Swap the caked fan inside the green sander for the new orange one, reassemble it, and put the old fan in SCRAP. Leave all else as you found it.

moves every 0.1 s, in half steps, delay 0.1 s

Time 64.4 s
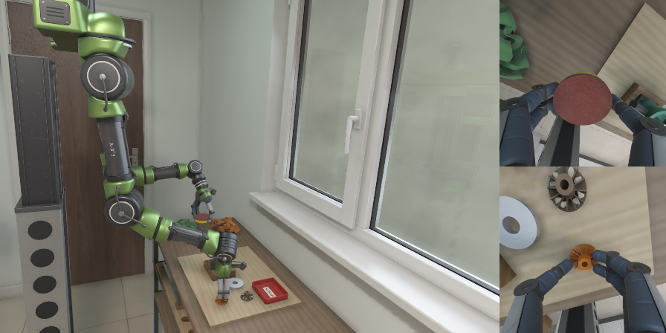C513 R486680511500600500517500401028t500477646i512522647m488522646e411589480 L454647610500600500577500436067t500543645i512459647m488459646e363589582

Rt500505500m500496500
Rt500505500i500495500m500496500
Rt500505500i500495500m500496500
Rt500505500i500495500m500496500
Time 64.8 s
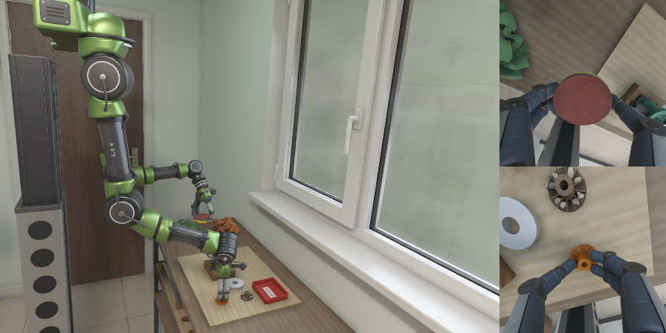C513 R486680511500600500517500401019t500482646i512518647m488518646e411589480 L454647610500600500577500436067t500543645i512459647m488459646e363589582

Rt500505500i500495500m500496500
Rt500505500i500495500m500495500
Rt500500499i500499500m500498500
Rt500504498i500497499m500498499
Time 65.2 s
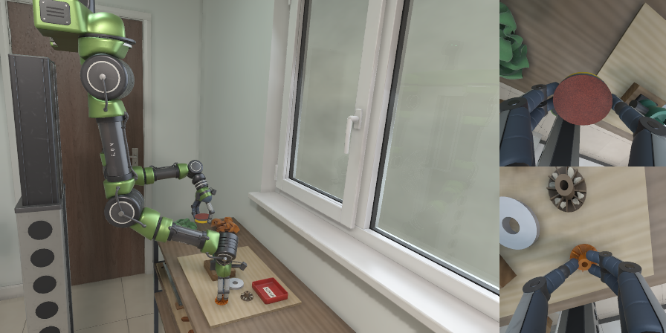C513 R486680511500600500517500401011t500486646i512513647m488515647e411589480 L454647610500600500577500436067t500543645i512459647m488459646e363589582

Rt500508496i500494497m500495497
Rt500512495i500492496m500493497
R497496500
R498480501
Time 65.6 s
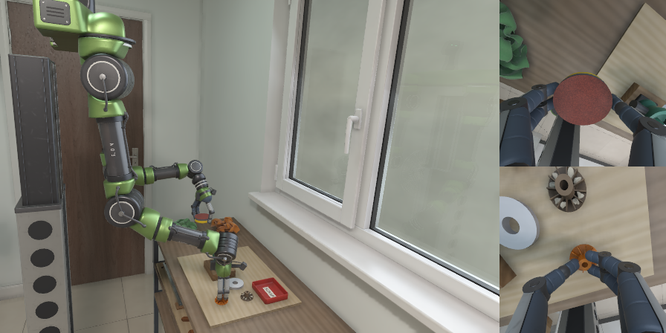C513 R486680511500600500517500401008t500488645i512512646m488513646e411589480 L454647610500600500577500436067t500543645i512459647m488459646e363589582

R498460501m500493497
R498434501i500492497
R498412501
R495392514
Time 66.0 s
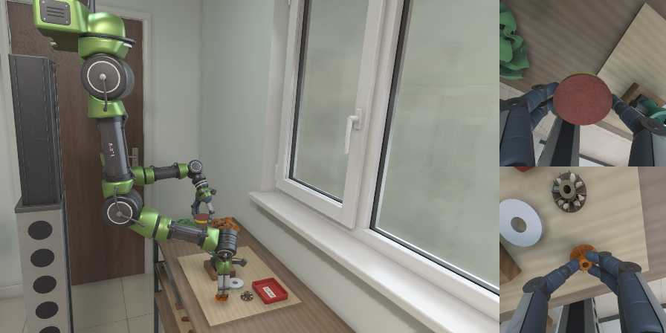C513 R486675511500600500517500401007t500488645i512512646m488514646e409589479 L454647610500600500577500436067t500543645i512459647m488459646e363589582

R493380530
R490386560
R487402588
R483428613
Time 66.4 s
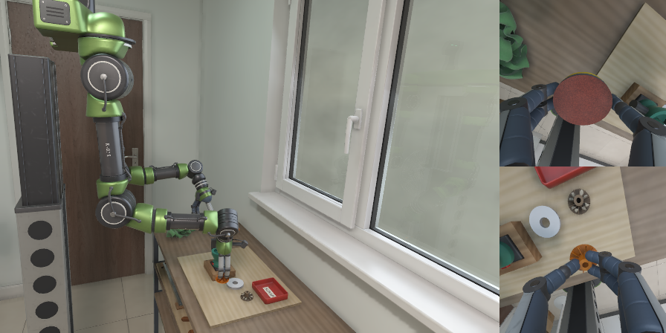C513 R486660514501600500517500401007t500488645i512512646m488514646e405590479 L454647610500600500577500436067t500543645i512459647m488459646e363589582

R481448630
R480470639
R478482640
R479492634
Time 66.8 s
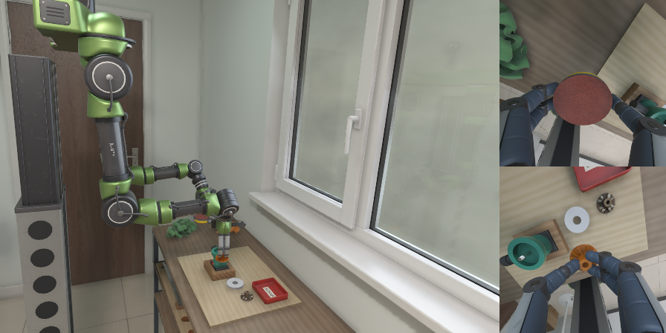C513 R483649534501600499517499401007t500488645i512512646m488514646e408589480 L454647610500600500577500436067t500543645i512459647m488459646e363589582

R479496621
R484498601
R488498580
R490498550t500509497
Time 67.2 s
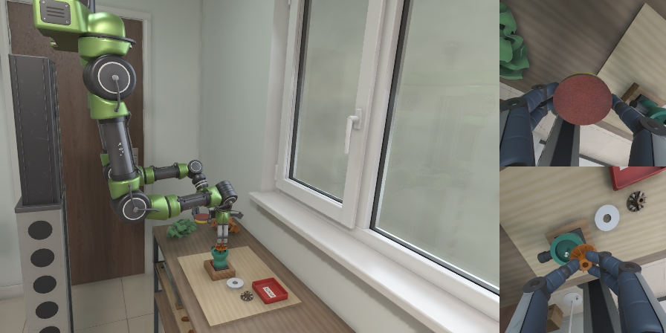C513 R481648552500600499517499401007t500488645i512512646m488514646e414589486 L454647610500600500577500436067t500543645i512459647m488459646e363589582

hold
hold
hold
hold
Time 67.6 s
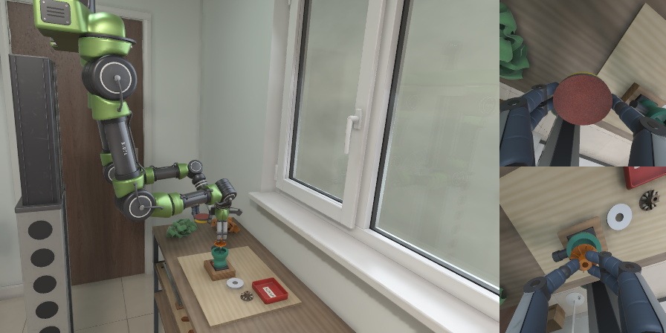C513 R480648560500600500517500401007t500488645i512512646m488514646e415588488 L454647610500600500577500436067t500543645i512459647m488459646e363589582

R499504498
R497510500
R497514500
R497516500
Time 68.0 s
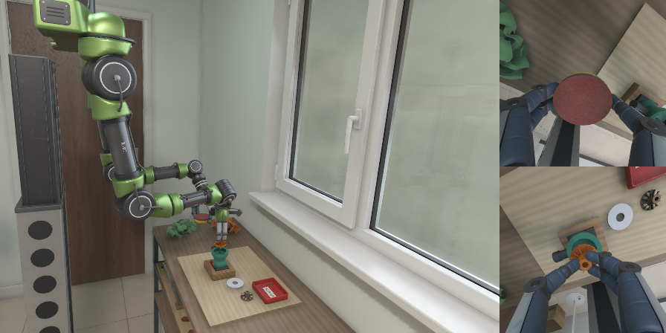C513 R480648560500600500517500401007t500488645i512512646m488514646e415588488 L454647610500600500577500436067t500543645i512459647m488459646e363589582

R499516498
R499518498
R499520498
R499526498
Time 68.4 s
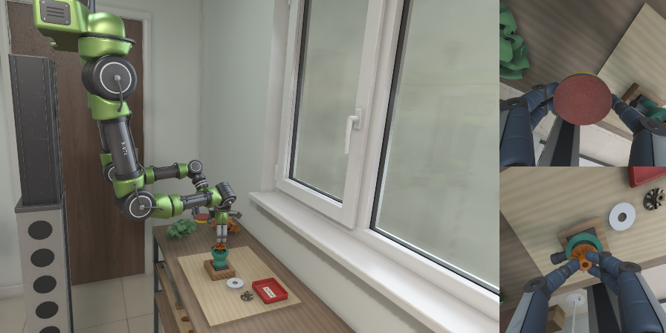C513 R480651560500600500517500401007t500488645i512512646m488514646e415588489 L454647610500600500577500436067t500543645i512459647m488459646e363589582

R499528498
R499530498
R497530500
R497526500
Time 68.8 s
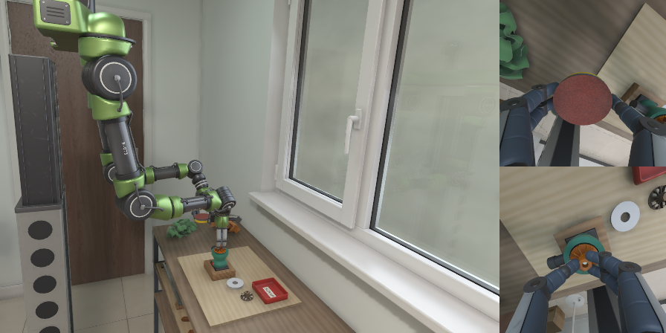C513 R480656560500600500517500401007t500488645i512512646m488514646e416588489 L454647610500600500577500436067t500543645i512459647m488459646e363589582

R497518500
R499510498
hold
hold
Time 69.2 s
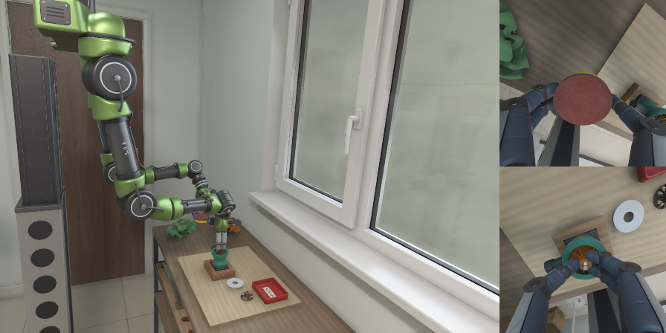C513 R480659561500600500517500401007t500488645i512512646m488514646e416588489 L454647610500600500577500436067t500543645i512459647m488459646e363589582

hold
R499500498500502500500t500504499i500496499m500496499
Rt500501500i500499500m500499500
Rt500499500i500502500m500502500
R497498500500502500500t500497500i500503500m500503500
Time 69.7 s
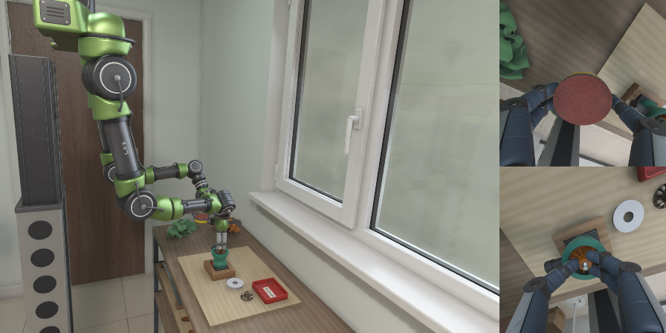C513 R480659561500600500516500401009t500487646i512513646m488514646e416588489 L454647610500600500577500436067t500543645i512459647m488459646e363589582

R497484500t500496500i500504500m500504500
R499468498t500490500i500508500m500509500
R502448493t500483500i500516500m500517500
R509438486500502500500t500477500i500523500m500523500
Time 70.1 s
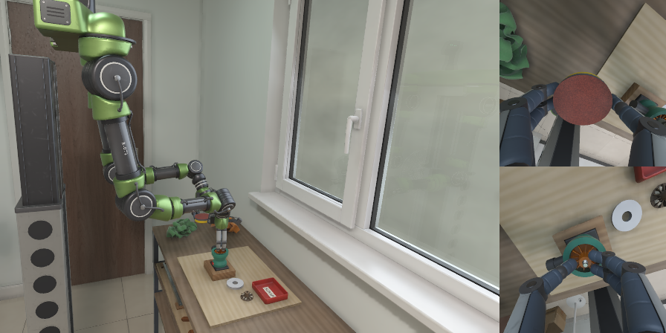C513 R480657560500600500516500401021t500481646i512518646m488520646e416588489 L454647610500600500577500436067t500543645i512459647m488459646e363589582

R525444463500514500500t500474500i500527500m500527500
R542458440500528500500t500478500i500522500m500521500
R558478421500540500500m500512500
R565492410500544500500m500505500
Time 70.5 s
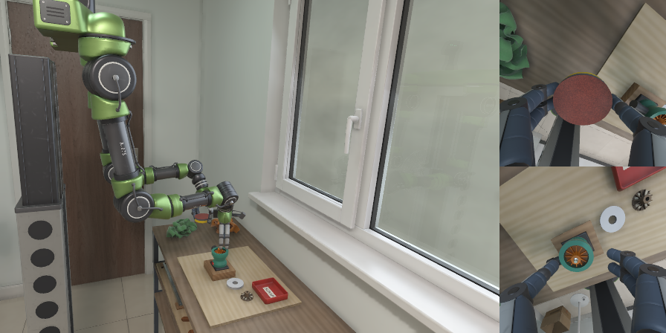C513 R484648555500600500507500400077t500453646i512546647m488547647e415588487 L454647610500600500577500436067t500543645i512459647m488459646e363589582

R565514410500546500500i500503500
R560538417500548500500
R548564434500548500500
R534584452499548498500
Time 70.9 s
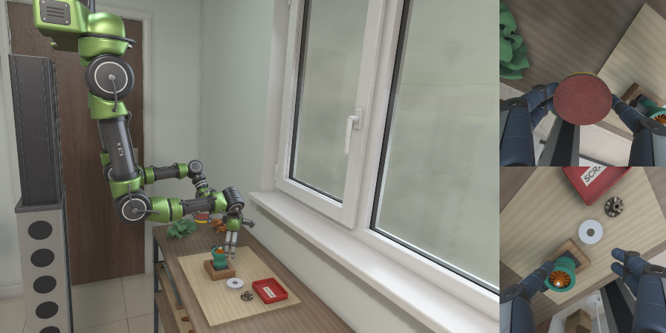C513 R494651541500600500482500402084t500449646i512550647m488550647e415589484 L454647610500600500577500436067t500543645i512459647m488459646e363589582

R520590470499546498500
R509586483499546498500
R504572492499546498500
R500556497499544498500
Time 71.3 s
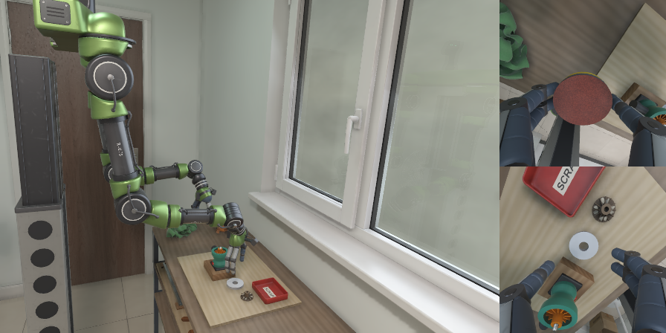C513 R498664537499600500460500408084t500449646i512550647m488550647e415589484 L454647610500600500577500436067t500543645i512459647m488459646e363589582

R497536500500532497500
R497518500
R497506500502508499500
hold
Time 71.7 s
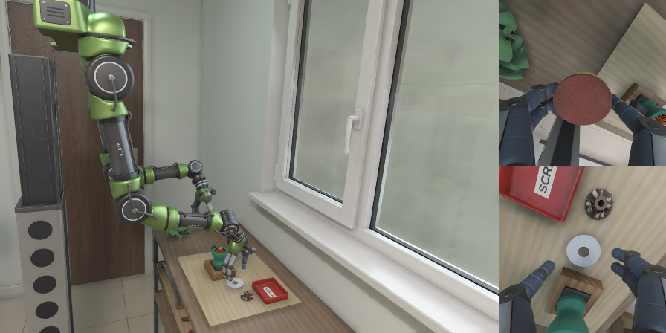C513 R498671536500600500443500418084t500449646i512550647m488550647e415589484 L454647610500600500577500436067t500543645i512459647m488459646e363589582

hold
hold
R498514497
R498530497
R498546497
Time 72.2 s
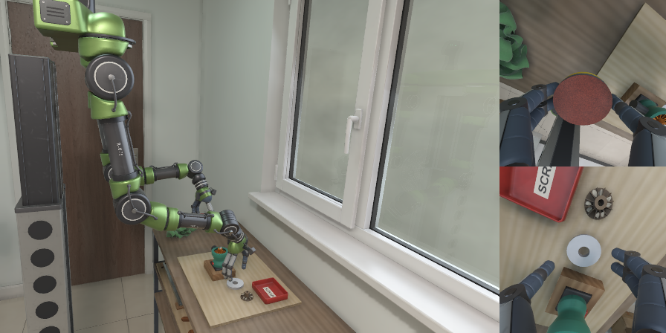C513 R498672536500600500442500418084t500449646i512550647m488550647e415589484 L454647610500600500577500436067t500543645i512459647m488459646e363589582

R498552497
R498548497
R498540497
R499526498
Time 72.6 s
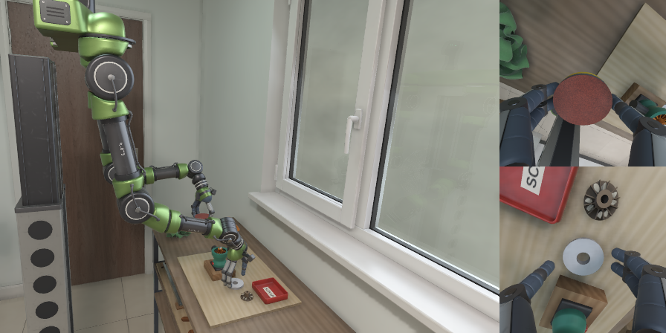C513 R498679536500600500442500418084t500449646i512550647m488550647e417588485 L454647610500600500577500436067t500543645i512459647m488459646e363589582

hold
hold
hold
hold
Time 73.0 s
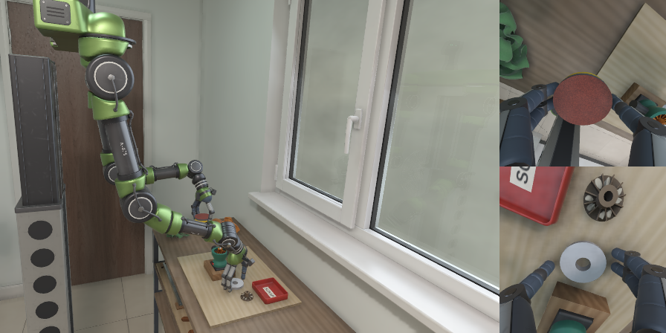C513 R498683536500600500442500418084t500449646i512550647m488550647e419588486 L454647610500600500577500436067t500543645i512459647m488459646e363589582

Rt500503500i500496500m500496500
Rt500504500m500495500
Ri500496500m500495500
Rt500504500i500495500m500495500
Rt500504500i500495500m500495500
Rt500504500m500495500
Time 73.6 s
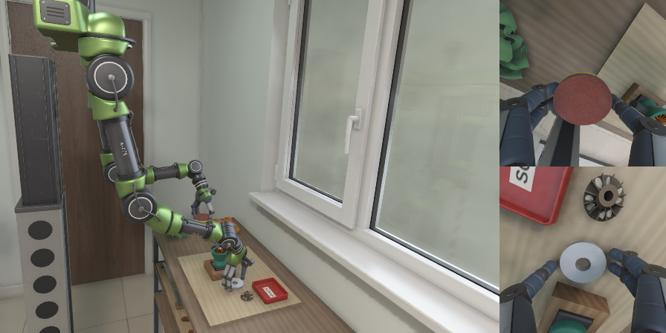C513 R498683536500600500442500418075t500453646i512546647m488545647e419588486 L454647610500600500577500436067t500543645i512459647m488459646e363589582

Rt500505500i500495500m500495500
Rt500504500i500495500m500495500
Rt500505500i500495500m500495500
Rt500505500i500495500m500495500
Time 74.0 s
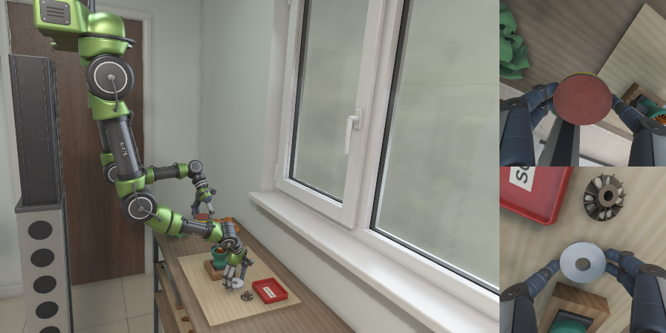C513 R498683536500600500442500418065t500458646i512540647m488539647e419588486 L454647610500600500577500436067t500543645i512459647m488459646e363589582

Rt500500499i500495500m500501500
Rt500503500i500498500m500498500
Rt500507499i500495499m500494499
Rt500513499i500493499m500491499
R499496498t500512498i500492499
R497484500t500512498i500491499m500490499
R497468500
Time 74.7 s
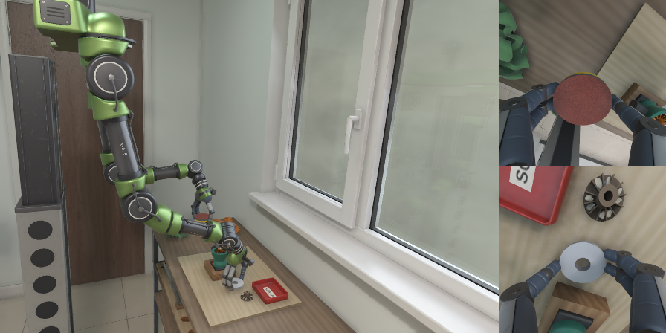C513 R498682536500600500442500418061t500460645i512538647m488538647e419588486 L454647610500600500577500436067t500543645i512459647m488459646e363589582

R498448501 Li500514498m500514500
R500428500498498501500
R498410501498486501500
R496394501500472500500
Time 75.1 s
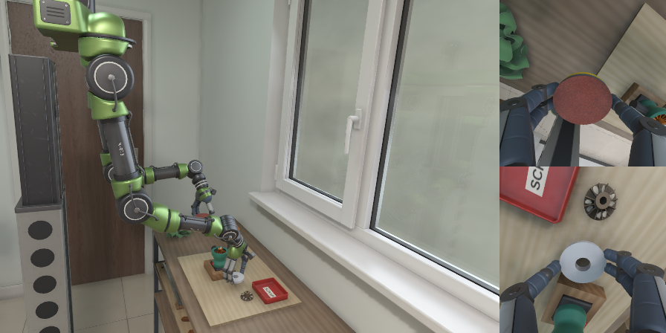C513 R498674536500600500443500418060t500460645i512538647m488538647e416588485 L454647610500600500577500436067t500543645i512459647m488458647e363589582

R492384506500460500500
R485382517500454500500
R469396539500452500500
R454414558500452500500
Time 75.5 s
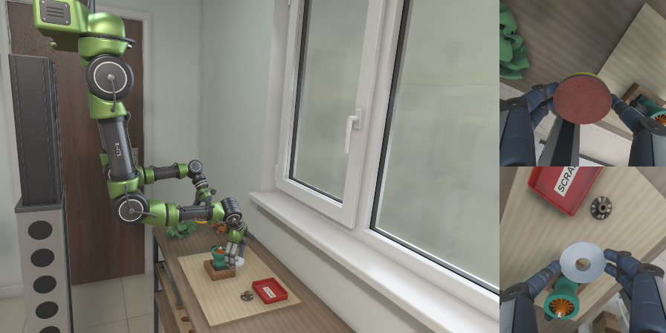C513 R497657538500600500461500408060t500460645i512538647m488538647e413589483 L454647610500600500577500436067t500543645i512459647m488459647e363589582

R441442575500452500500
R434468585500452500500
R434488585500452500500
R438500577501452502500
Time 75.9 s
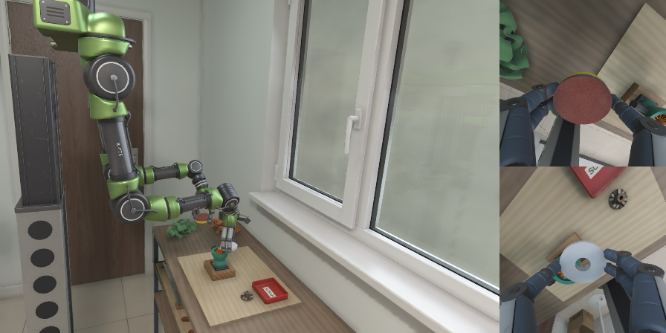C513 R488648549501600500486500401060t500460645i512538647m488538647e413589484 L454647610500600500577500436067t500543645i512459647m488459647e363589582

R450512560501452502500
R464516545501456502500
R478514527501468502500
hold
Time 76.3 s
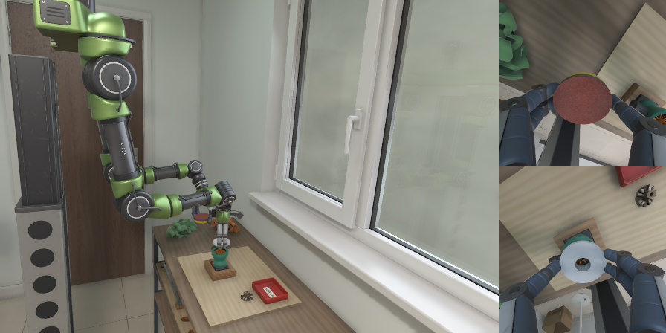C513 R481649558501600500509500400060t500460645i512538647m488538647e414588487 L454647610500600500577500436067t500543645i512459647m488459647e363589582

hold
hold
hold
hold
R499506498
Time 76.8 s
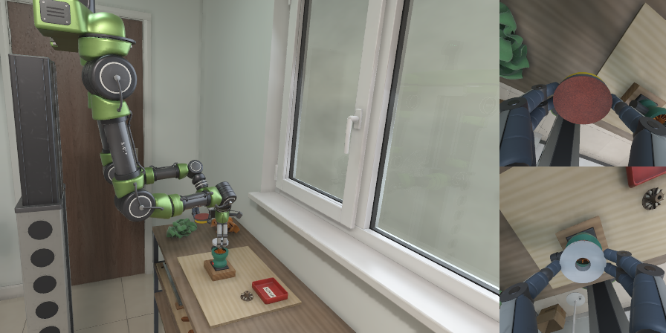C513 R480650560500600500516500401060t500460645i512538647m488538647e415588488 L454647610500600500577500436067t500543645i512459647m488459647e363589582

R498514497
R498522497
R498524497
R499524498
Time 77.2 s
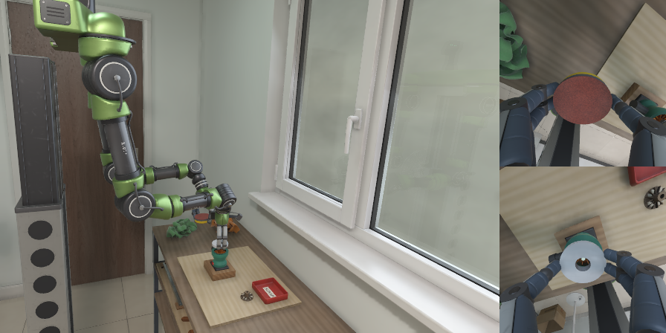C513 R480653560500600500516500401060t500460645i512538647m488538647e415588488 L454647610500600500577500436067t500543645i512459647m488459647e363589582

R499524498
R499526498
R499528498
R499522498
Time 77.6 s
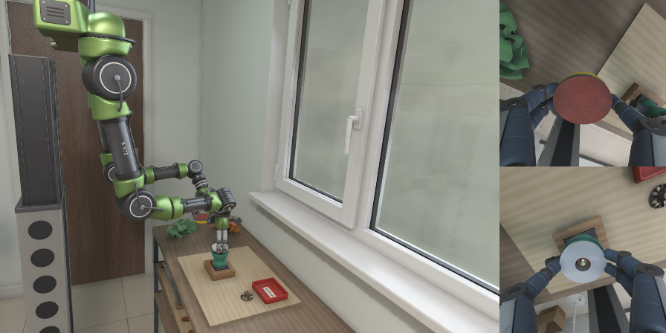C513 R480657560500600500516500401060t500460645i512538647m488538647e416588489 L454647610500600500577500436067t500543645i512459647m488459647e363589582

hold
hold
hold
hold
R499500498500498500500t500506500i500495500m500495500
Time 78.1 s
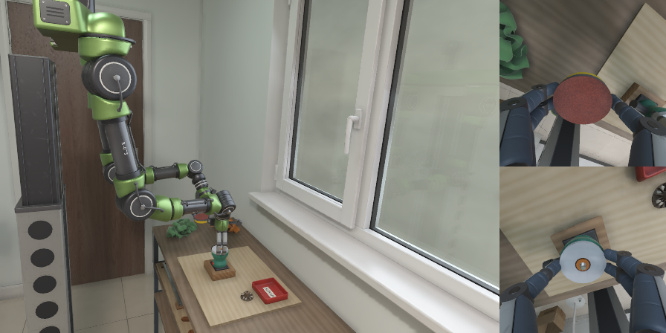C513 R480659560500600500516500401060t500460645i512538647m488538647e416588489 L454647610500600500577500436067t500543645i512459647m488459647e363589582

Rt500501500i500500501m500500501
R499500498500496500500t500499500i500502500m500502500
R499498498t500497500i500503500m500503500
R499482498t500496500i500504500m500504500
R499462496t500494500i500506500m500506500
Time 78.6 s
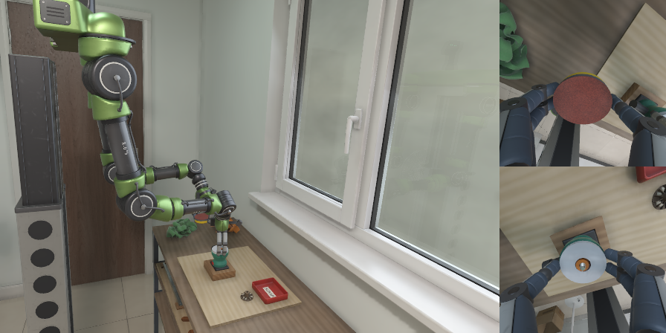C513 R480659560500600500518500402064t500459645i512539647m488540647e417588489 L454647610500600500577500436067t500543645i512459647m488459647e363589582

R509444483t500496500
R524436462
R545446433
R562464410
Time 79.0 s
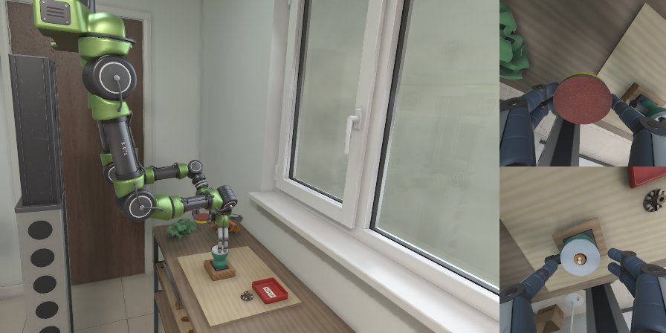C513 R481652558500600500518500402074t500454645i512545647m488545647e416588488 L454647610500600500577500436067t500543645i512459647m488459647e363589582

R573484394500502500500
R578496388 L501498494
R580508387 L505500474
R578520388 L510502447
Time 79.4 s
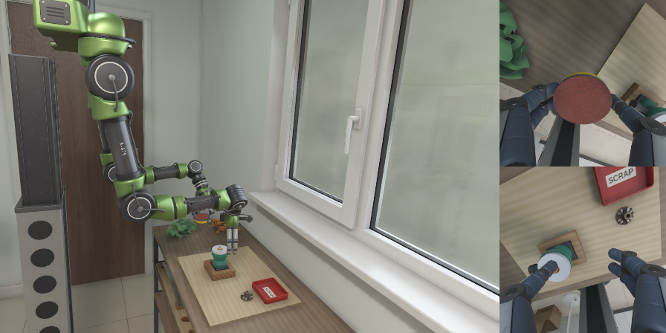C513 R492648543500600501518501402075t500454645i512545647m488546647e418588486 L454647610500600500577500436067t500543645i512459647m488459647e363589582

R573538391 L517504417
R568556401 L523506395
R554574419 L525508378
R538582441 L528508368
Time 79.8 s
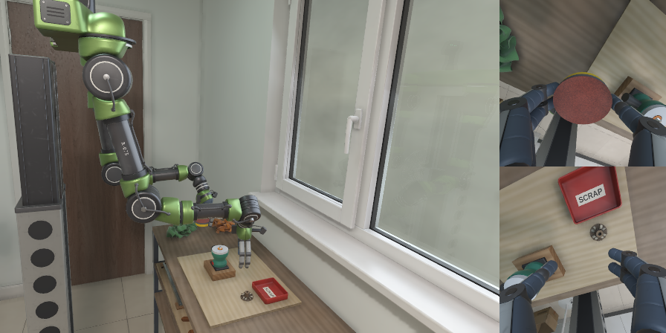C513 R503652528500600501517501402075t500454645i512545647m488546647e425587484 L456648601500600500577500436067t500543645i512459647m488459647e362589580

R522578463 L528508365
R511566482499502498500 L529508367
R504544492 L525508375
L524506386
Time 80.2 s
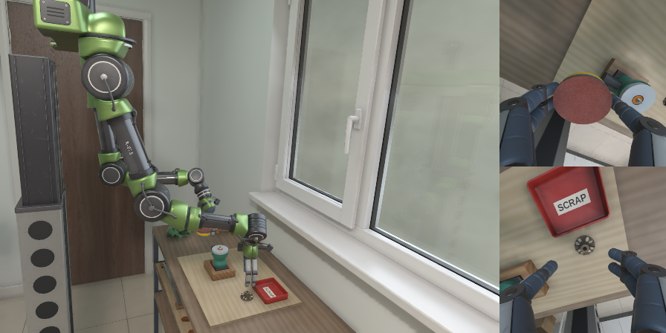C513 R510666518499600500517501401075t500454645i512545647m488546647e432585484 L462649578500600501577501436067t500543645i512459647m488459647e363589578

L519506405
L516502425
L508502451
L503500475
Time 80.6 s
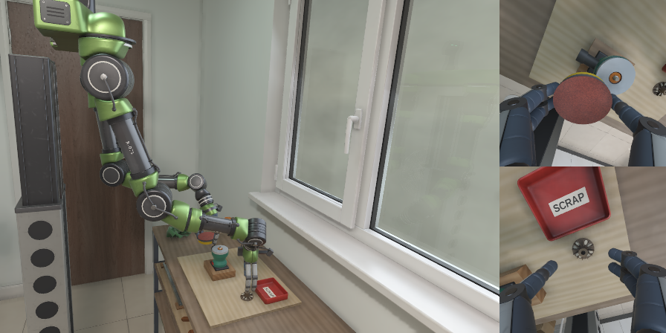C513 R510669518500600500517500401075t500454645i512545647m488546647e432585484 L466651562500600500577500436067t500543645i512459647m488459647e366589576

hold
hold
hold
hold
